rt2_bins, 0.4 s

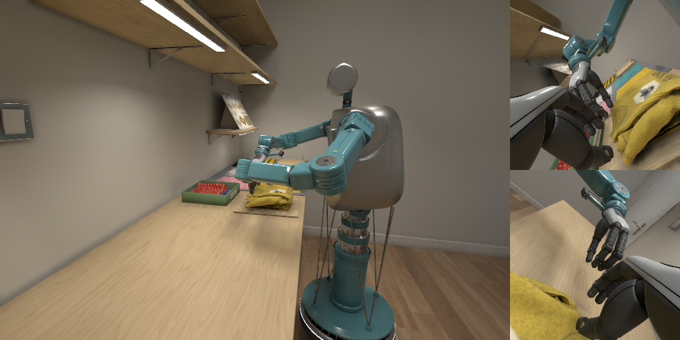R 464 108 906, 3 17 -99, 27 95 17, 32, tips 15 24 124, 21 71 126, 4 71 125. L 462 215 912, 9 -49 -87, -15 85 -50, 27, tips 16 -26 124, 21 -68 125, 4 -68 125. Base. Camera 245 1210 1220, 20 -96 -22, -98 -20 1

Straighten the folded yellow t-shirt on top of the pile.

0 135 130 127 122 132 107 163 128 128 128 128 128 128 128 128 128 128 128 128 128 128 128 184 128 128 128 128 128 128 128 128 128 128 128 128
